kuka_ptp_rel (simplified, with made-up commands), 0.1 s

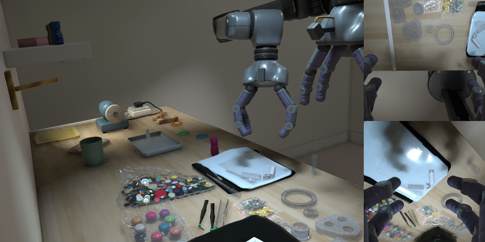R joints 78 21 -84 88 -107 80 115, 583 115 117, 17 15 -98, -67 74 0, 76, tips 22 -48 176, 22 48 176, -22 48 176, -22 -48 176. L joints 80 73 -74 99 -92 98 -65, 564 350 224, 0 0 -100, 0 -100 0, 151, tips 22 88 176, 22 -88 176, -22 -88 176, -22 88 176. Torso joints 617. Camera 1087 806 390, -36 -89 -26, -91 40 -10

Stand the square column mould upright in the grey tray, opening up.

R: PTP_REL {A1 -0.71, A2 1.50, A3 0.01, A4 2.25, A5 -1.80, A6 -2.76, A7 0.80}
R: GRIP(56.4)
R: SET_thumb({thumb_x 0.0, thumb_y 3.6, thumb_z 0.0})
R: SET_index({index_x 0.0, index_y -3.4, index_z 0.0})
R: SET_middle({middle_x 0.0, middle_y -3.4, middle_z 0.0})
R: SET_ring({ring_x 0.0, ring_y 3.5, ring_z 0.0})
